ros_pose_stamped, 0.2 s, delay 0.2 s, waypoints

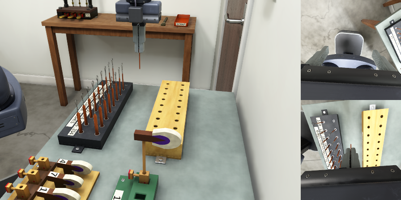R 438 -389 183, 0 0 -100, 65 -76 0, 1. L 377 -5 286, 0 0 -100, 0 -100 0, 110. Camera 23 -953 417, 54 68 -50, 78 -63 0
right_pose: {position: {x: 0.4375, y: -0.3889, z: 0.1834}, orientation: {x: -0.937, y: -0.348, z: 0.002, w: 0.000}}
right_gripper: {position: 0.0012}
left_pose: {position: {x: 0.3774, y: -0.0050, z: 0.2859}, orientation: {x: -1.000, y: 0.000, z: 0.001, w: 0.001}}
left_gripper: {position: 0.1100}

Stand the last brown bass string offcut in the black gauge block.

right_pose: {position: {x: 0.4476, y: -0.3060, z: 0.1333}, orientation: {x: -0.936, y: -0.352, z: 0.001, w: 0.001}}
right_gripper: {position: 0.0002}
left_pose: {position: {x: 0.3772, y: -0.0047, z: 0.2858}, orientation: {x: -1.000, y: -0.006, z: 0.001, w: 0.000}}
